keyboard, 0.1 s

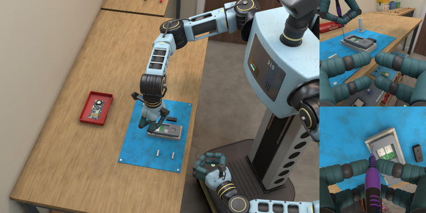R -17 1059 744, 3 100 0, 58 -2 82, 3, tips 18 -10 107, 19 9 107, -19 5 109, -19 -4 109. L 148 1059 616, -42 12 90, 91 0 42, 3, tips 19 10 109, 19 -10 109, -19 -10 109, -19 10 109. Base. Camera 1135, 0 79 62, 100 0 0

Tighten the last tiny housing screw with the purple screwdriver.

R> a1 s1 e4 x3 L> x1
